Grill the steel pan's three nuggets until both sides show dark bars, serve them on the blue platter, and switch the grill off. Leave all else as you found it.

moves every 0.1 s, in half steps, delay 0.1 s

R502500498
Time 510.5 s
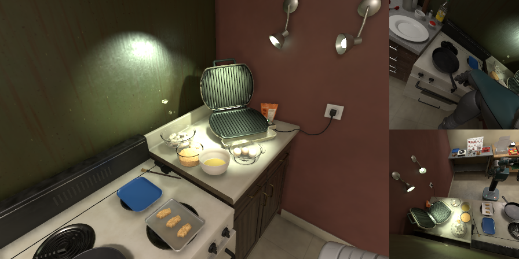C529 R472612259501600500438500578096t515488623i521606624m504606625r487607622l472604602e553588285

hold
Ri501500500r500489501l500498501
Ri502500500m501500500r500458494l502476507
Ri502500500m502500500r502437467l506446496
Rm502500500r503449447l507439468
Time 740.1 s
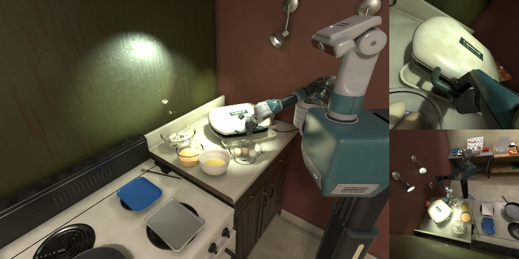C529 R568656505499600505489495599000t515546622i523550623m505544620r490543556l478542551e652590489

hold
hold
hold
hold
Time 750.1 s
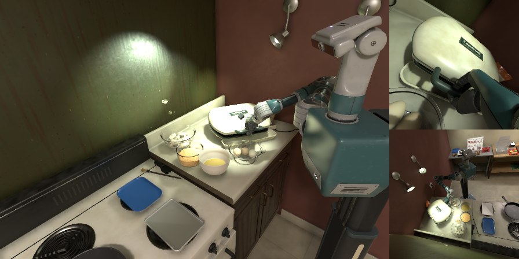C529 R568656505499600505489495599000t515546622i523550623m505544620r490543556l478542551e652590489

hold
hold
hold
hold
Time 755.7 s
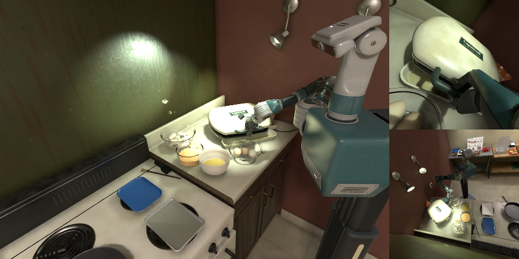C529 R568656505499600505489495599000t515546622i523550623m505544620r490543556l478542551e652590489

hold
hold
hold
hold
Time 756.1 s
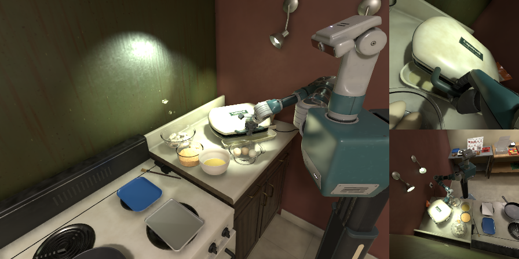C529 R568656505499600505489495599000t515546622i523550623m505544620r490543556l478542551e652590489

hold
hold
hold
hold
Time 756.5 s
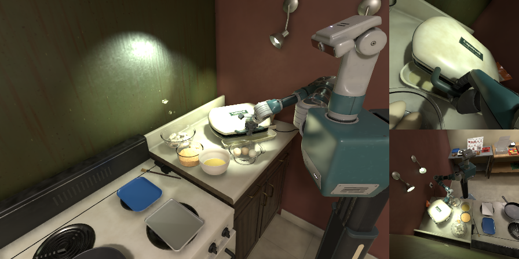C529 R568656505499600505489495599000t515546622i523550623m505544620r490543556l478542551e652590489

hold
hold
hold
hold
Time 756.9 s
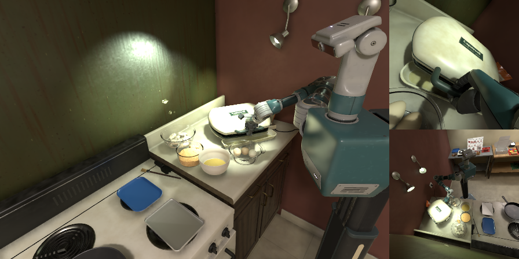C529 R568656505499600505489495599000t515546622i523550623m505544620r490543556l478542551e652590489

hold
hold
hold
hold
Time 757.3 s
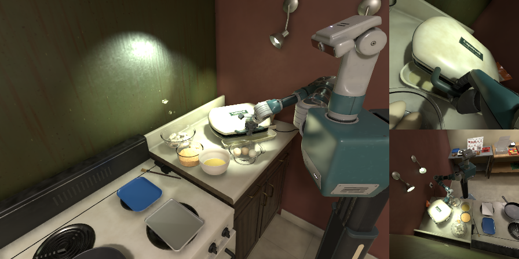C529 R568656505499600505489495599000t515546622i523550623m505544620r490543556l478542551e652590489

hold
hold
hold
hold
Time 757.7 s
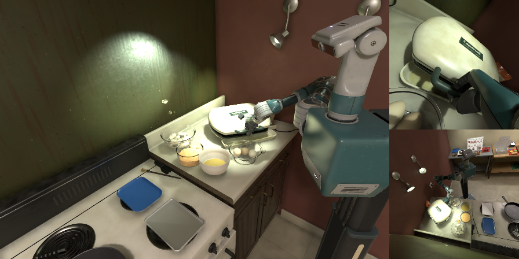C529 R568656505499600505489495599000t515546622i523550623m505544620r490543556l478542551e652590489

hold
hold
hold
hold
